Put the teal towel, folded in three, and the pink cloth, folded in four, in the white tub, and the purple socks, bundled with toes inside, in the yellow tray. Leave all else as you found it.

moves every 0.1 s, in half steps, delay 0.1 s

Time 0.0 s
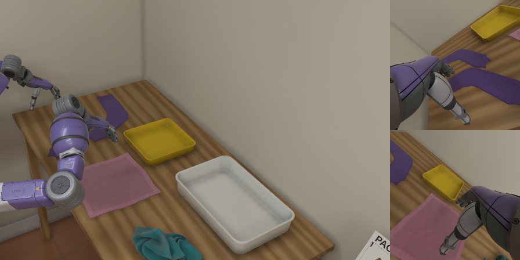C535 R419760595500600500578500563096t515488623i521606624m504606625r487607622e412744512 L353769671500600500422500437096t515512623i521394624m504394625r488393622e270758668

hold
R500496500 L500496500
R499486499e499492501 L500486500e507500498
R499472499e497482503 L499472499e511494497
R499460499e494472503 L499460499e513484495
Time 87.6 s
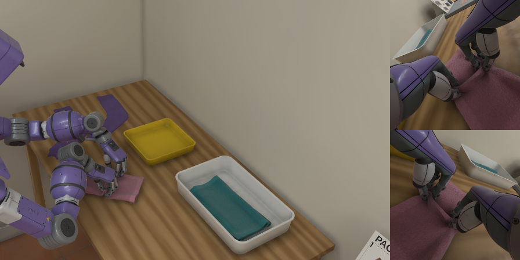C535 R427805583500600509600499509003t516537624i522554627m504556624r487549622e404778504 L432805604497600492412501548003t515462625i521444627m504443626r487452621e341767616

Rt504539479
Ri497472487m501490496
hold
R501502498i497472486r500499500 L497502505500498500500
R504486497499496497500t505540478i497472486m500490495 L497486507499494497500
R507462499500488491500r500499500e521486492 L498462510499488493500
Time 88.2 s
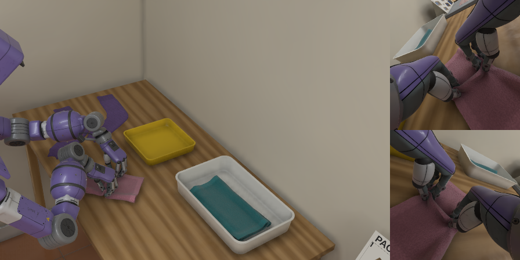C535 R427804584500600509600499510003t516537625i521553627m504556625r487548622e404778504 L432805604497600491412502547003t515462624i521444627m504443626r487452621e340768616

R511430501502480486500e535474492 L498428510495482487500
R515410501504476482500e537468491 L499408513493476481500
R521404503506474478500e538466489 L499404513494472480500
R522416504507474477500e535468486 L500414513495472478500
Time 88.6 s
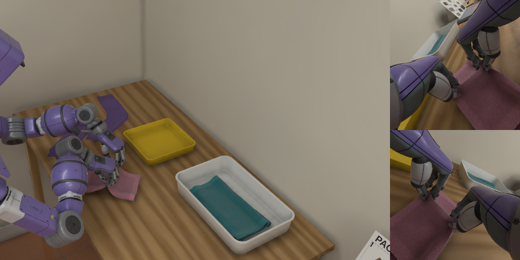C535 R430789584510599513596487524002t516537624i521554627m503555624r487547622e412772502 L432789606509599488407513534003t514461624i521444627m504443626r487452621e335768620

R526430506508476477500e531472477 L503428512496470476500
R528442507510476478500 L505442509499470475500
R530448507512476479500t504539479 L505448509500468476500
R530452507514476480500 L506452507500468476500
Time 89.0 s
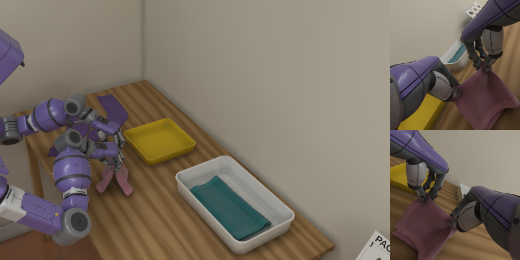C535 R436775586523595522587470539002t517538624i522555627m503555624r487547622e417767497 L433774608529595491406530513002t513460624i521444627m504442626r487452621e330770619

R530452507514476480500 L506454505500470476500
R532452508512474479500 L506454505500470476500
R531452510512474479500 L506454505502470477500
R529452509514476480500 L506454505502470477500m501514493
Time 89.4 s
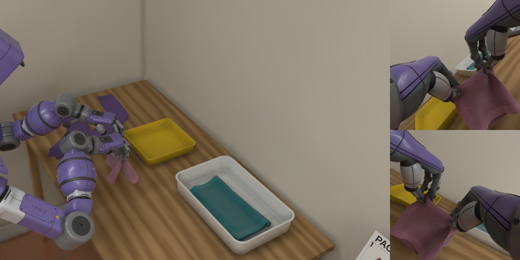C535 R443764589531588535573454551002t518539624i522556627m503555625r487547622e421763489 L435764610547589499412546492002t513460624i521444627m504442627r487452621e330775614

R530454507514478480500e517476464 L507456503501470478500i498529486
R526460506511480481500 L505462503500474480500
R520470505509484486500 L503474504501480485500
R514480502506490492500 L503484504500488491500
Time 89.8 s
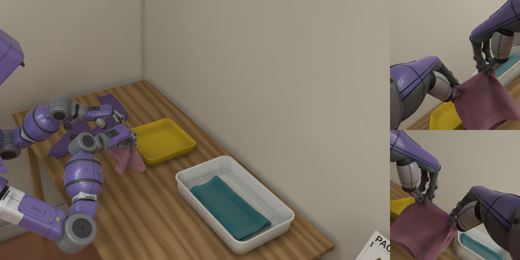C535 R448755591536580548557441556001t518540624i522556627m503555625r487547622e424759483 L437755611559580510423559475002t512459623i521444627m505441627r487452621e333779607

L501492503
hold
L499500502503500499500
hold
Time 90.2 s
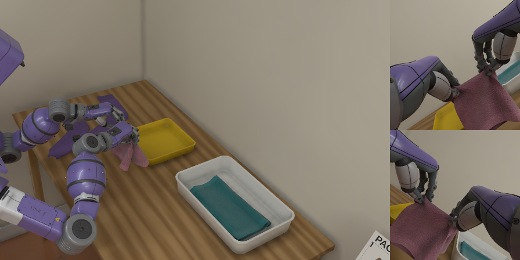C535 R450753592536578550554438557001t518540624i522556627m503555625r487547622e424758483 L437753611561579513426561472002t512459623i521444627m505441627r487452621e333779606

hold
hold
L499502502
hold
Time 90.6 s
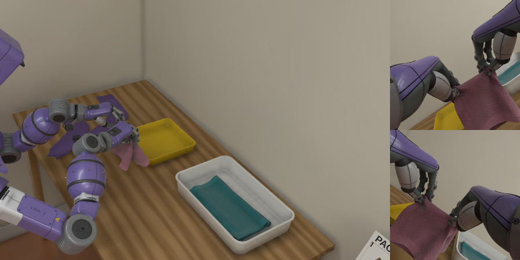C535 R450753592536578551554438557001t518540624i522556627m503555625r487547622e424758483 L437753611561578513427562472002t512459623i521444627m505441627r487452621e333779606

hold
hold
hold
hold
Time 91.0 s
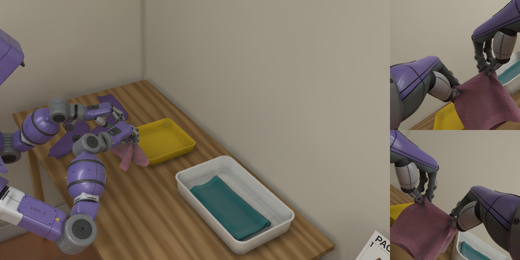C535 R450753592536578551554438557001t518540624i522556627m503555625r487547622e424758483 L437753611561578513427562472002t512459623i521444627m505441627r487452621e333779606

hold
hold
hold
hold
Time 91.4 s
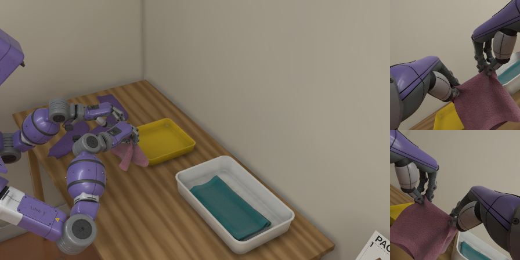C535 R450753592536578551554438557001t518540624i522556627m503555625r487547622e424758483 L437753611561578513427562472002t512459623i521444627m505441627r487452621e333779606

hold
hold
hold
hold
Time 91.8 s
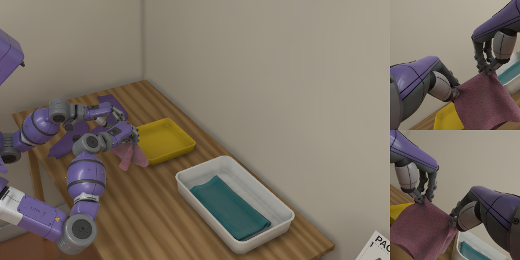C535 R450753592536578551554438557001t518540624i522556627m503555625r487547622e424758483 L437753611561578513427562472002t512459623i521444627m505441627r487452621e333779606

hold
hold
hold
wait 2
B502497500
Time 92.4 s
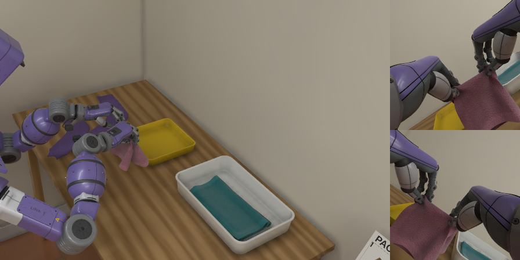C535 R450753592536578551554438557001t518540624i522556627m503555625r487547622e424758483 L437753611561578513427562472002t512459623i521444627m505441627r487452621e333779606

B504492500
B507488500
B509484500
B511480500
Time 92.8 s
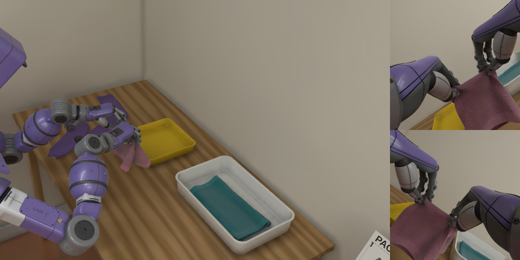C535 R453753590536578551554438557001t518540624i522556627m503555625r487547622e429758480 L441753609561578513427562472002t512459623i521444627m505441627r487452621e338779604

B512478501
B514475501
B516471500
B518469500
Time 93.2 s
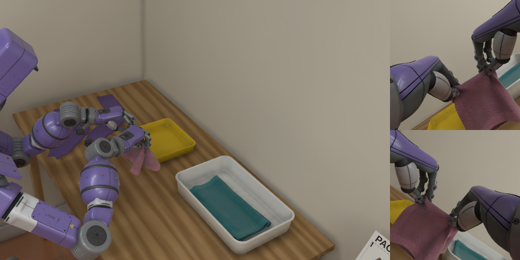C535 R463753585536578551554438557001t518540624i522556627m503555625r487547622e440758475 L451753604561578513427562472002t512459623i521444627m505441627r487452621e349779598

B519467500
B520465501
B520463501
B521462500
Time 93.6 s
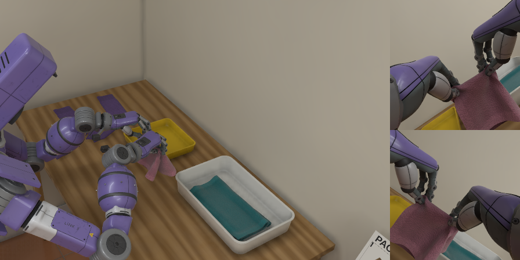C535 R479753577536578551554438557001t518540624i522556627m503555625r487547622e455758467 L466753596561578513427562472002t512459623i521444627m505441627r487452621e364779590

B521462500
B521462501
B522462501
B522462500
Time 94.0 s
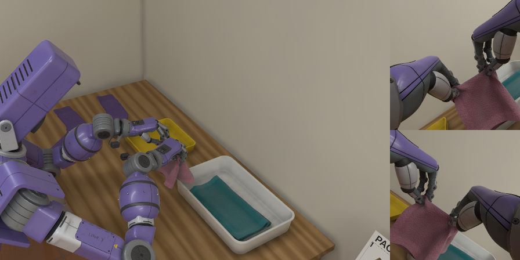C535 R495753569536578551554438557001t518540624i522556627m503555625r487547622e472758458 L483753588561578514427562472002t512459623i521444627m505441627r487452621e381779581

B521463500
B520465501
B519467501
B518468500
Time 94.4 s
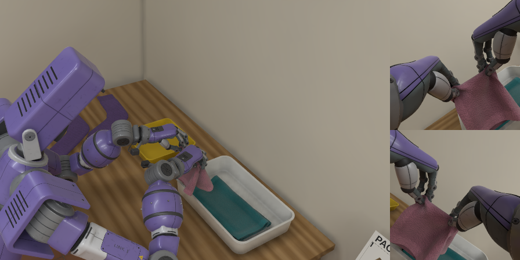C535 R512753560536578551554438557001t518540624i522556627m503555625r487547622e488758450 L499753579561578514427562472002t512459623i521444627m505441627r487452621e397779573

B516470500
B515473500
B513476500
B511480500
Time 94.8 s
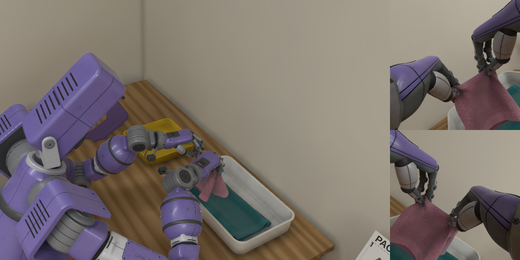C535 R526753553536578551554438557001t518540624i522556627m503555625r487547622e501758444 L513753572561578514427562472002t512459623i521444627m505441627r487452621e409779567

B509484501
B508487501
B506490500
B503494500
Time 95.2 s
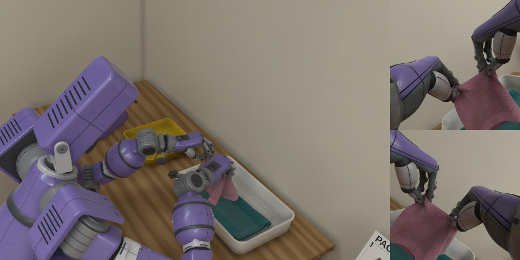C535 R531753551536578551554438557001t518540624i522556627m503555625r487547622e507758441 L519753569561578514427562472002t512459623i521444627m505441627r487452621e415779564

hold
hold
hold
hold
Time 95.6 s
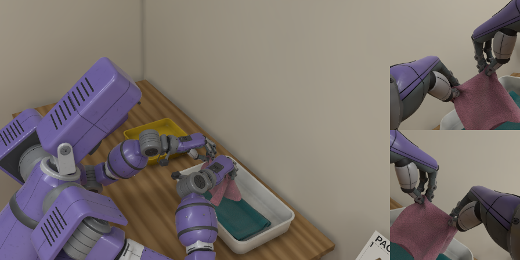C535 R532753550536578551554438557001t518540624i522556627m503555625r487547622e507758441 L519753569561578514427562472002t512459623i521444627m505441627r487452621e415779563

hold
hold
hold
R500500500 L500500500500500500500
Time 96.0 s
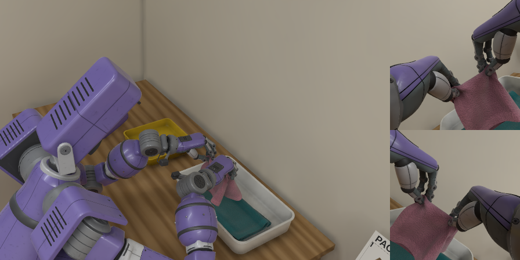C535 R532753550536578551554438557001t518540624i522556627m503555625r487547622e507758441 L520753569561578514427562472002t512459623i521444627m505441627r487452621e415779563

hold
hold
hold
hold
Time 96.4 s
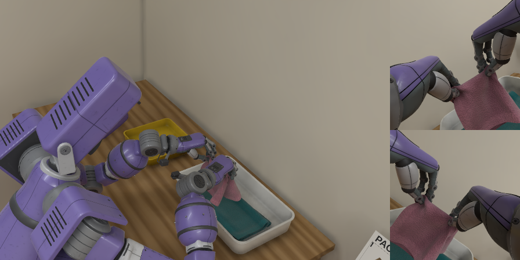C535 R532753550536578551554438557001t518540624i522556627m503555625r487547622e507758441 L520753569561578514427562472002t512459623i521444627m505441627r487452621e416779563

hold
hold
hold
hold
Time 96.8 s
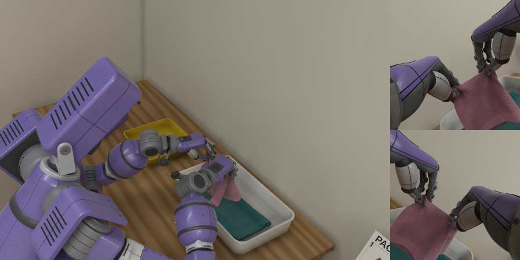C535 R532753550536578551554438557001t518540624i522556627m503555625r487547622e507758441 L520753569561578514427562472002t512459623i521444627m505441627r487452621e416779563

hold
hold
hold
hold
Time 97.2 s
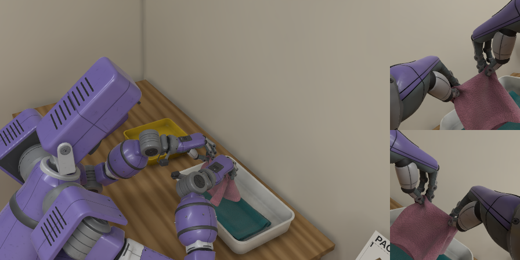C535 R532753550536578551554438557001t518540624i522556627m503555625r487547622e507758441 L520753569561578514427562472002t512459623i521444627m505441627r487452621e416779563

hold
hold
hold
hold
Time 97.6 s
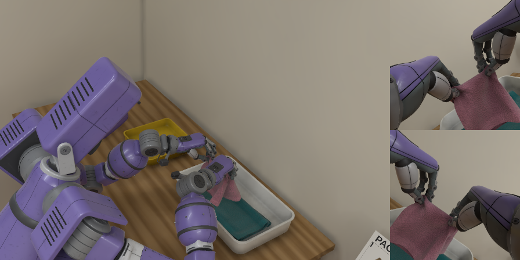C535 R532753550536578551554438557001t518540624i522556627m503555625r487547622e507758441 L520753569561578514427562472002t512459623i521444627m505441627r487452621e416779563

hold
hold
hold
hold
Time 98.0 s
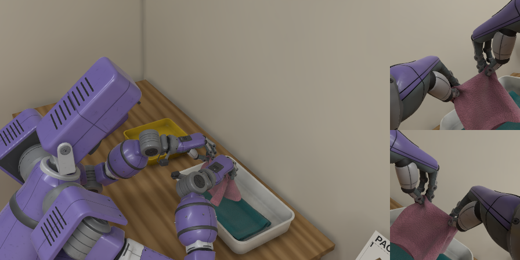C535 R532753550536578551554438557001t518540624i522556627m503555625r487547622e507758441 L520753569561578514427562472002t512459623i521444627m505441627r487452621e416779563

R513500506 L512500508
R528502516503500499500 L527502517501500498500
R551504529504500497500 L547504531502500496500
R569504540504500495500 L566506543503500495500
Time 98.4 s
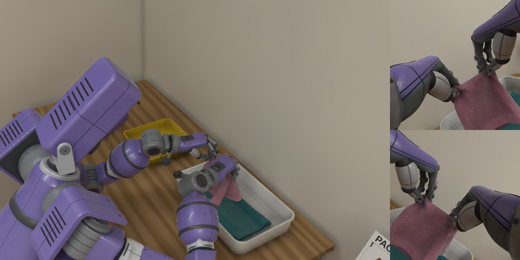C535 R536754552536578551554438557001t518540624i522556627m503555625r487547622e507758443 L524754571561578514427563472002t512459623i521444627m505441627r487452621e419778564

R579508547505500494500 L578508551503500493500
R583512549505502494500e505488545 L581514552503502493500e537462520
R578522546504502495500 L576524550e532458526
R569532542504500497500 L566532547500500496500e531464515
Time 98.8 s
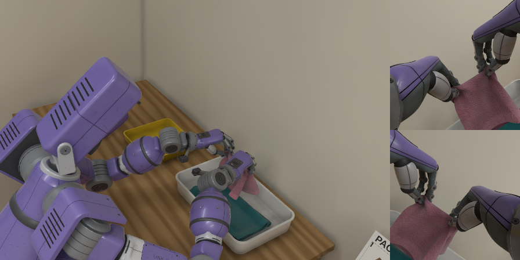C535 R553756563539575553552434554001t518540624i522557627m503555625r487547622e508755453 L540756581565575515429566474002t512459623i521444627m505441627r487452621e427770567

R557546534 L553546537e527480500
R542554524 L538556527
R516562508 L514564513
R494566495500500500500 L493566497499500502500
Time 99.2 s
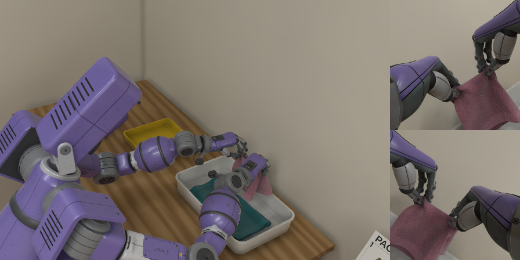C535 R563766569539574554551433554001t518540624i522557627m503555625r487547622e506757460 L551766588566574515430567474002t512459623i521444627m505441627r487452621e430768566

R472564480497500501500 L469564481
R457556470496500503500 L454556471498498504500
R447554463496500505500 L445554467498498508500
R446550461495502506500 L444550464498500508500
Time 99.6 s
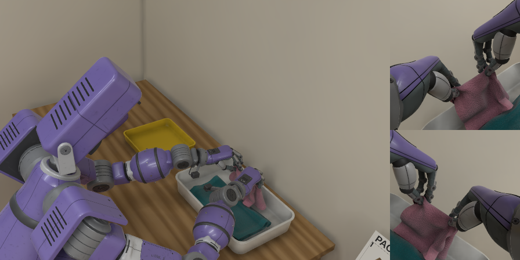C535 R556779565538576553552435555001t518540624i522556627m503555625r487547622e501767453 L543779583563576514429565473002t512459623i521444627m505441627r487452621e422777562

R447550463493502505500e479528456 L444550464497500507500
R448550464493500505500 L447550468496500509500
R453546469495500506500 L451548472498500508500
R460542472496500505500 L458544476499500506500
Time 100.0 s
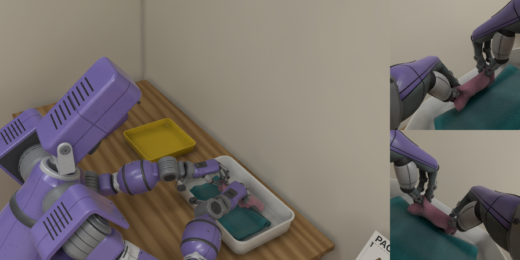C535 R544790557535580549555440558001t518540624i522556627m503555625r487547622e496773445 L532790576559580513425560472002t512459623i521444627m505441627r487452621e411784557

R474530481496500503500 L473530483497500505500
R484520488t502536480 L483520490i497528486
R495510493t501527487i498478491m501495497r500504500 L491510496t506475487i498520491m500510494r500496501
R499504497t498506497i499495497m501504500r499514501 Lt504495497i499500498m500501497r500492500
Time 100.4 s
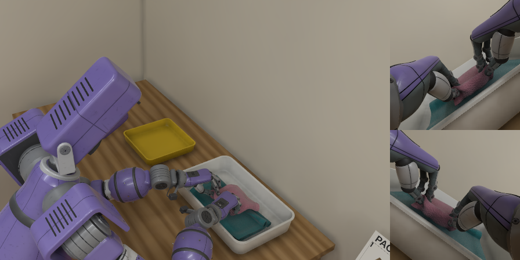C535 R539796553534581548556442559001t518539624i521556627m503555625r487548622e493775442 L526796572557582512423557471002t513459623i523444627m505441627r487452622e407787555

Rt497491500i500509499m501509501r499516500 Lt502511500i499490499m499495498r499481502
Rt498488500i502509498m501509501r501511500 Lt502514501i498488499m500494499r500485501
Rt498487500i501509497m501508500r501508499 Lt501515502i498493498m500494500r500491499
Rt499492500i501505499m500504500 Lt500508501i499497499m500497500r501498499
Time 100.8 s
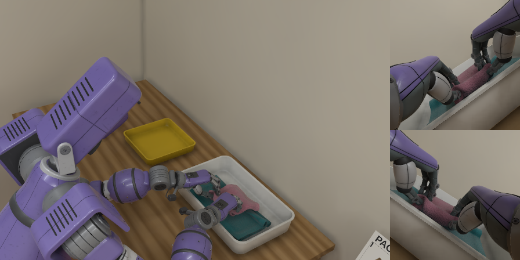C535 R539796553534581548557442559018t515531624i521564626m504564625r487562622e493775442 L526796572557582512423557471019t515469624i521434626m504436625r487435623e407787555

Rt500498500i500501500m500501500 Lt500502500i500501499
Rt500503500i500502501r500499500 Lt500498500i500502500m500501500r500499500
Rt501510499i499498500m500498500r500497500
Rt501517496i499494498m500496498
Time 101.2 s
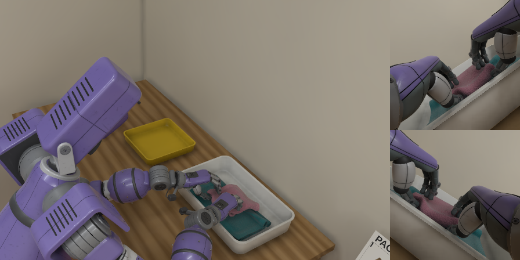C535 R539796553534581548556442559022t515529624i521568625m504566625r487564622e493775442 L526796572557582512423557471023t515472624i521435625m504435625r487434622e407787555

Rt502519494i499491497m500495498
Rt501511497i500494499r500498500
Rt500502500i500499500m500499500
R498500499499500502500t500497501i500501500
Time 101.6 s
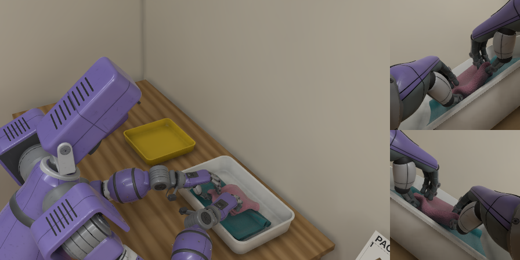C535 R539796553534581548556442559008t516540622i521563624m504564624r487562621e493775442 L526796572557582512423557471022t515472624i521435625m504435625r487434622e407787555

R495496496496500503500t500497501i500501500r500499500 L495496497498500504500
R493490492493500505500t500497501m500499500 L489490495497500507500t500503500i500496500m500496500r500497500
R491476487491500509500t499494502i500503501m500503501r500503500 L484474497497500512500t500509500i500491500m500491500r500491500
R489458481488498512500t499486502i500508501m500508501r500510501 L478460500494500517500t500511500i500489500m500489500r500490500e506482534
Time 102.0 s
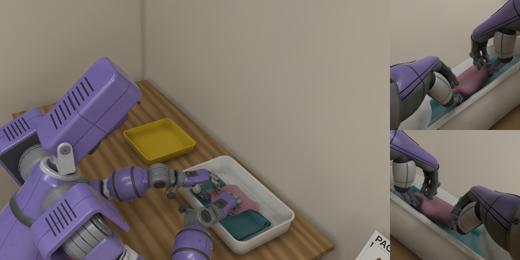C535 R537794551530585544559447561013t516536623i521564624m504564625r487561621e496773441 L524794571552585510420553470028t515474624i521431625m504431625r487431622e407786557

R492446476483496512500t499482501i500511501m500512501r500511500 L470448508492498521500r500492500
R493442472483490512500t500485500i500510500m500510500r500511500 L463442518492496521500
R490452471482482509500r500508500 L454450527494492522500m500499500
R484462468484476506500r500505500 L443460535494488522500
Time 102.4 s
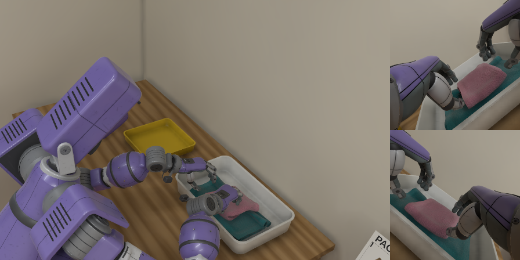C535 R535783545520591535557460571042t515518624i521576625m504576625r487574622e504762437 L515783575539592507415539465044t515483624i521424625m504423625r487423622e408781565

R481470466484472506500 L435470538494486522500
R478472467482468505500e528442465 L432474540496486522500
R480474468483466503500e525442470 L432476540496486522500
R480476468483468503500 L433476539494486522500
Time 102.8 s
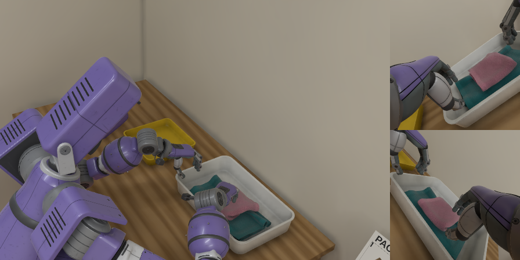C535 R530777538511596527540471587044t515517624i521577625m504576625r487577622e510750430 L500777583523597507414523455045t515483624i521423625m504423625r487423622e405777572

R479478470485470504500 L437476539495486520500
R482478473487472505500 L442478537496486518500
R486484478489480504500 L456486528498490514500
R491490487492488503500 L473492516497494510500
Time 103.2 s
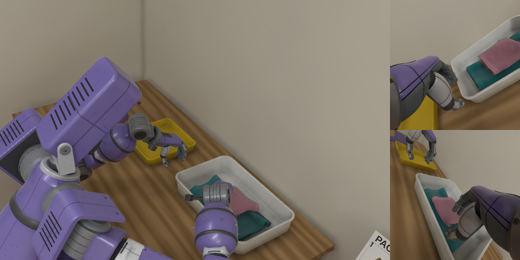C535 R526772532505598519523481595044t515517624i521577625m504576625r487577622e512743426 L487773590510599505416511446045t515483624i521423625m504423625r487423622e403774577

R496496494 L487494509499498506500
R501500498500498500500
hold
R500500500
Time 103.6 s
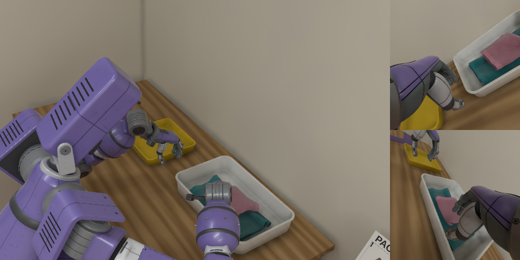C535 R525772531504598518520482596044t515517624i521577625m504576625r487577622e512743426 L486772591507600505417509446045t515483624i521423625m504423625r487423622e403773578

hold
B500502500
B500504501
B500507502
B500510502
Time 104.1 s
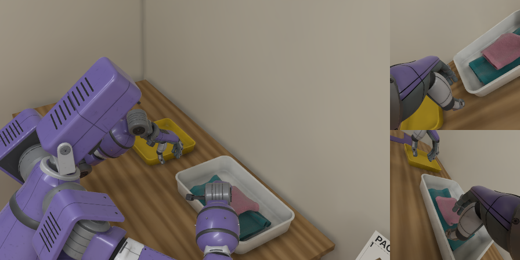C535 R525772532504598518520482596044t515517624i521577625m504576625r487577622e511743428 L485772592507600505417509445045t515483624i521423625m504423625r487423622e402773579

B500513502
B500515503
B500518504
B500520505
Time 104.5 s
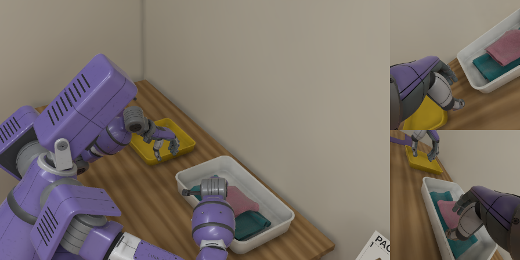C535 R521772538504598518519482596044t515517624i521577625m504576625r487577622e508743434 L481772598507600505417509445045t515483624i521423625m504423625r487423622e398773585

B501523505
B501526505
B500528505
B500530506
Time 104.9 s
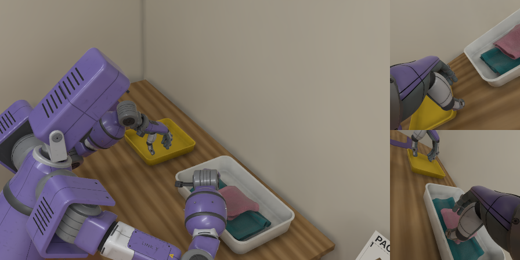C535 R515772548503598518518482597044t515517624i521577625m504576625r487577622e503743445 L473772608507600505418509444045t515483624i521423625m504423625r487423622e390773594

B500530507
B500532507
B500534507
B501536507
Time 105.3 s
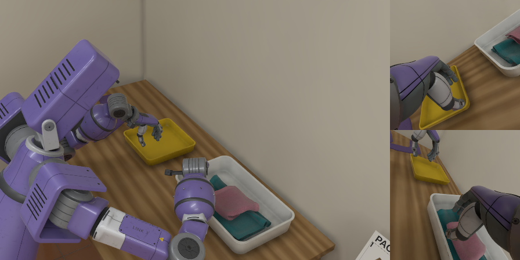C535 R505772562503598518516482597044t515517624i521577625m504576625r487577622e496743459 L463772621507600505419509442045t515483624i521423625m504423625r487423622e380773605

B501537508
B500538508
B500538508
B500539508
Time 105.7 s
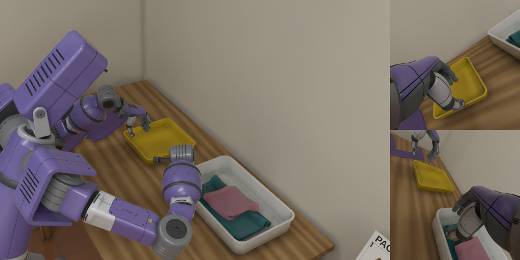C535 R494772578503598518513482597044t515517624i521577625m504576625r487577622e487743475 L450772636507600505420509440045t515483624i521423625m504423625r487423622e368773619

B500540509
B500540509
B501540509
B501539508
